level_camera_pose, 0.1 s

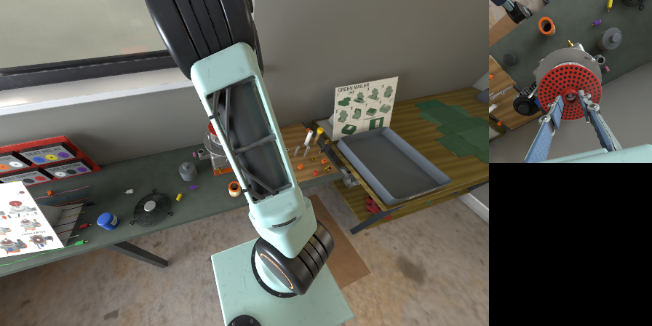R -86 486 601, 0 98 17, -100 1 -4, 37. Base. Camera 1539, 0 79 61, 100 0 0
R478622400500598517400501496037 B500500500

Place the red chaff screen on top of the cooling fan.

R478623400500598518400501496027
